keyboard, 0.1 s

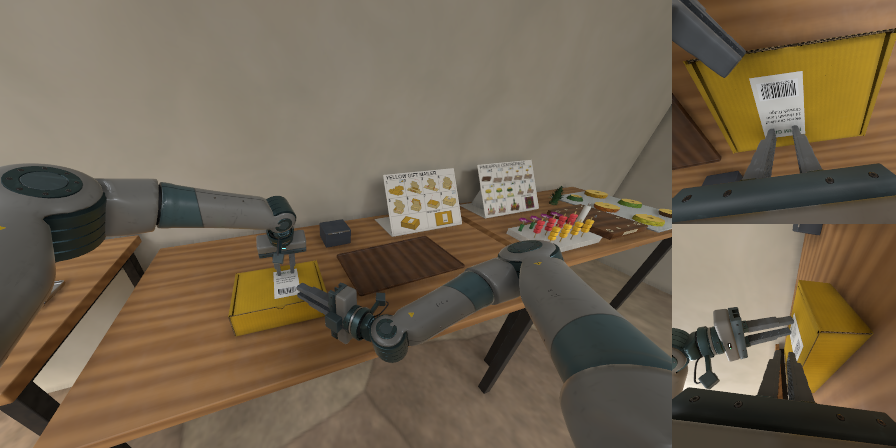R -90 457 449, -77 13 63, 5 99 -15, 13. L -164 481 566, -10 94 33, -96 0 -27, 30. Base. Head -16 29. Camera 580, 0 48 88, 100 0 0

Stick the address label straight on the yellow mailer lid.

R> d21 r10 w5 k1 z21 L> d3 f4 s9
